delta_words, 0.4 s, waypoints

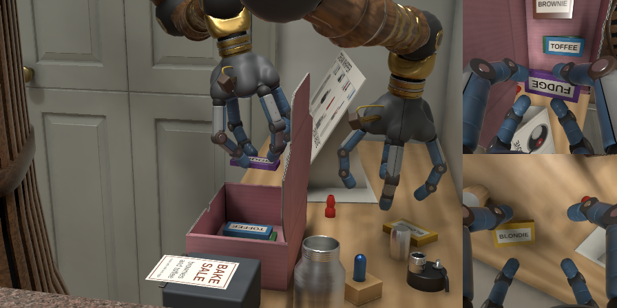R 283 401 1077, -8 99 12, 22 -10 97, 104, tips 0 -62 179, 62 0 179, 0 62 178, -62 0 179. L 54 333 1068, 25 96 -10, -84 16 -52, 51, tips 0 38 179, 33 0 177, 0 -33 177, -39 -2 178. Base. Camera 494, 0 30 95, 100 0 0

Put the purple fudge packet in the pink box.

R right 0 open 1t500500500i500500500m500500500r500500500 L down 67 near 34 tipaway 2 ccw 1 close 3t500497499i500500500m500500500r505503498 B500500500
